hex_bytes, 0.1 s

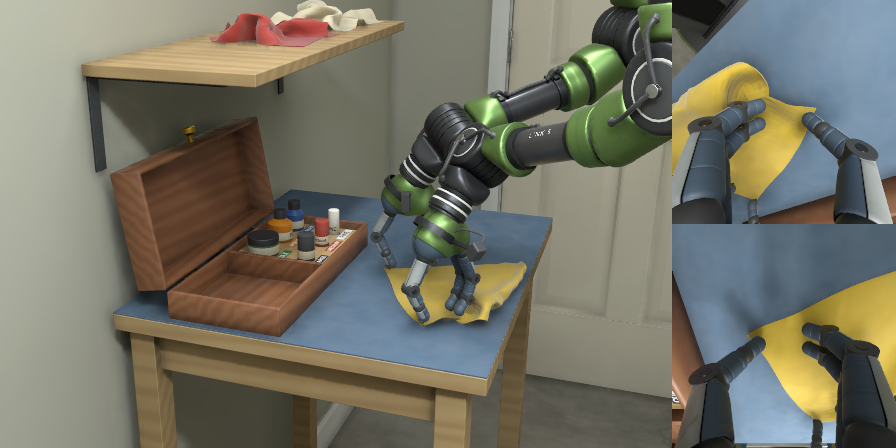R 121 536 1335, 2 100 -1, 98 -2 -21, 40, tips 0 -29 145, 12 28 147, -12 27 147. L 153 538 1152, 2 100 1, -87 2 -50, 40, tips 0 29 146, 12 -28 147, -12 -28 147. Base. Camera 559, 0 33 94, 100 0 0

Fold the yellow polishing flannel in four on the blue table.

7FC7FC80D800800800AEE8008008008008008008008008007FC7FF819800800800AEF800800800800800800800800800800800800
